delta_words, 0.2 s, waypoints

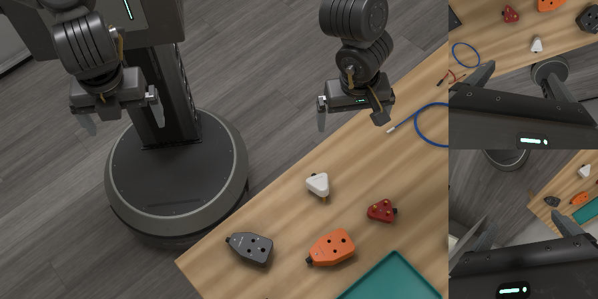R -253 734 485, 0 100 0, 100 0 8, 110. L 156 893 564, 0 100 0, -100 0 -8, 110. Camera 1154, -10 86 50, 99 11 0

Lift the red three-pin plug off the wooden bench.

R right 0 L close 23
